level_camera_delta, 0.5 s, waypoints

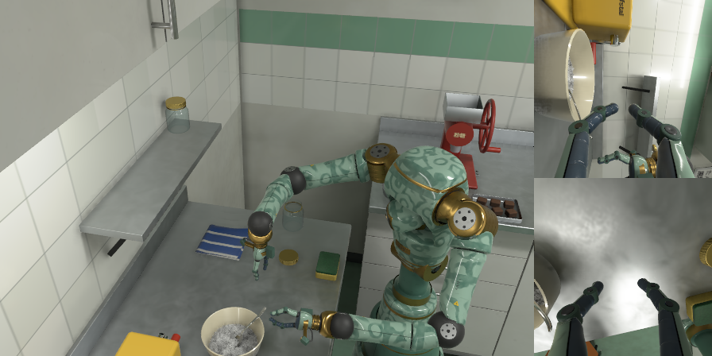R -24 1013 1066, 1 100 0, 48 -1 88, 35, tips 0 -26 99, 0 20 101. L 8 990 876, -99 -12 7, 12 -99 -2, 9, tips 0 11 96, 0 -9 97. Camera 1118, 0 55 84, 100 1 0

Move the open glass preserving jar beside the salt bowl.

R527460595500500500549t500479497i500526496 L521496535503471461521t500510500i500489500
